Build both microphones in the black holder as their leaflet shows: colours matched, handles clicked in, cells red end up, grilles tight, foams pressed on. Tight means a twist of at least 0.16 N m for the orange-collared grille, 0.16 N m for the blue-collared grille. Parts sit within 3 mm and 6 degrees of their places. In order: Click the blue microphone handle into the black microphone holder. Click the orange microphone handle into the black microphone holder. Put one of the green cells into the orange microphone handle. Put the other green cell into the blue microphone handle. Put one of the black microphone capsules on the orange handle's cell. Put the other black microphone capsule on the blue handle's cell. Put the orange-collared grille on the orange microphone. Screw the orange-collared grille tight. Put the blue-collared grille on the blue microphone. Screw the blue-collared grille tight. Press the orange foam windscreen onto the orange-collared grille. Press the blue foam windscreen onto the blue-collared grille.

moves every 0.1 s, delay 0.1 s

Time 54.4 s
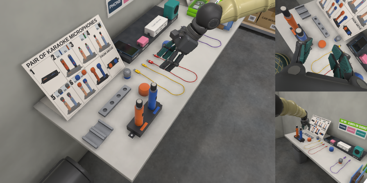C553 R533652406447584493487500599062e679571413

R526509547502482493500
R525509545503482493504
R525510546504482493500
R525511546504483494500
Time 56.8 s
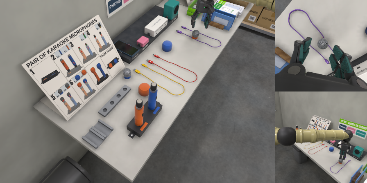C553 R595686518500600499400500500066e667613423

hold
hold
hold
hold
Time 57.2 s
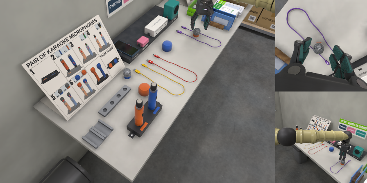C553 R594687517500600500400500500066e667613423

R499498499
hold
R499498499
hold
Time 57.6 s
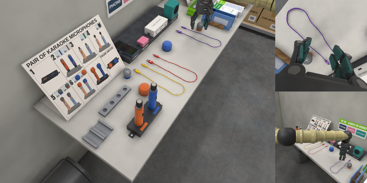C553 R594687517500600500400500500066e667613423

hold
hold
B505500498
B516500492
B529500485
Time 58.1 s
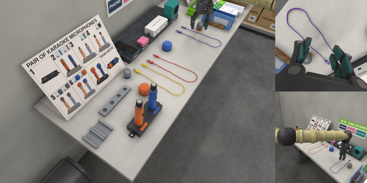C553 R594687518500600500400500500066e667613424

B539499481
R499502501 B544499478
R501500500 B541499480
R499497498 B533499485
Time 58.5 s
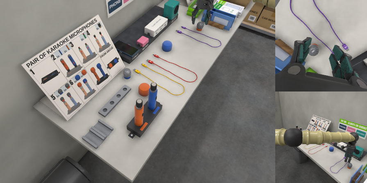C553 R599687535500600500400500506066e666613438

B519500492
hold
hold
R501497498
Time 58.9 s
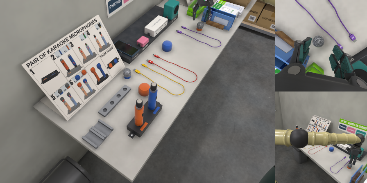C553 R601687541500600500400500508066e665613441

hold
hold
hold
hold
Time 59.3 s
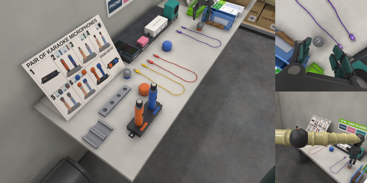C553 R601687541500600500400500508066e665613441

hold
hold
hold
R505507496500500500491
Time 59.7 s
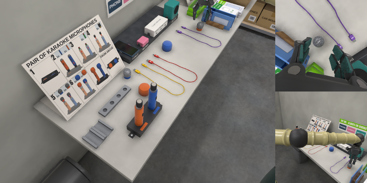C553 R601687541500600500400500508066e666613441

R509516492
R508525494
R503528498
R499525500
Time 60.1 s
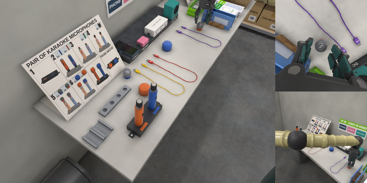C553 R604693539500600500400500508057e670615441

R499517499
R500507499
hold
R499500499
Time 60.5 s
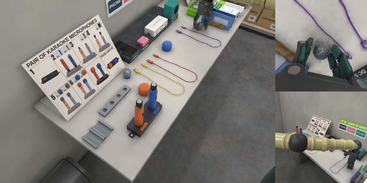C553 R604702539500600500400500508057e669619441

R499500499500500500460
R500499499500500500460
R500499499500500500460
R500499499500500500460
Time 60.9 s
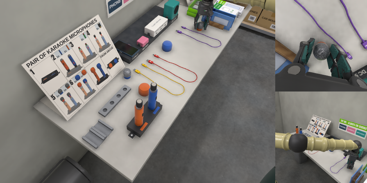C553 R604702539500600500400500508040e669619441

hold
hold
R499489500500496500500
R499477499500492500500
R499465498501488500500
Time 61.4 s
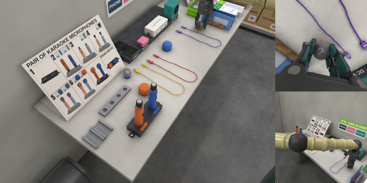C553 R604699539500600500400500504040e669618441

R499459496501485500500
R496454492500483500500
R491452485499483500500
R486453477499484499500
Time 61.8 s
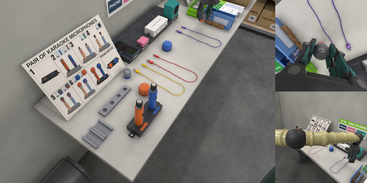C553 R602679536499600500402500478040e675607440

R483457470500486499500
R480461466500488500500
R479466463499488500500
R477472460499487500500
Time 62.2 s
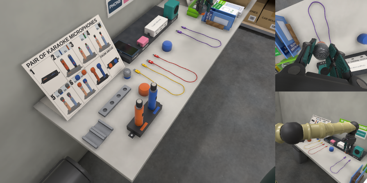C553 R594662522500600501409500459040e681597438

R474478457499487500500
R473483455499488500500
R473487453499488500500
R473490453499488500500
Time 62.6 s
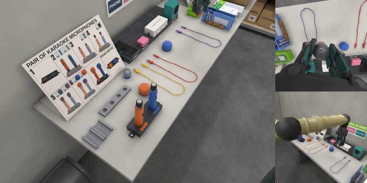C553 R583654503500600501418500442040e684591437

R472492453499488500500
R472493453499488500500
R472495452499488500500
R472496452499488500500
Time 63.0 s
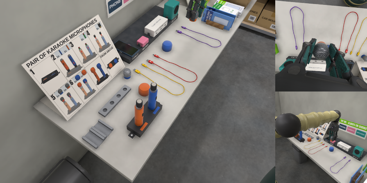C553 R571651482500600501430500428040e682587436

R472497452499488500500
R472498452499488500500
R472498452499488500500
R472499453500488500500
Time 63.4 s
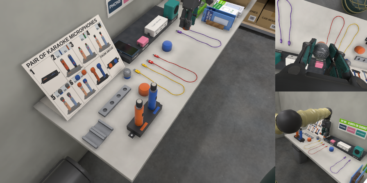C553 R561650464500600500443500418040e678585435

R471499452500488500500
R472500453499488500500
R473500453499488500500
R473500453500488500500
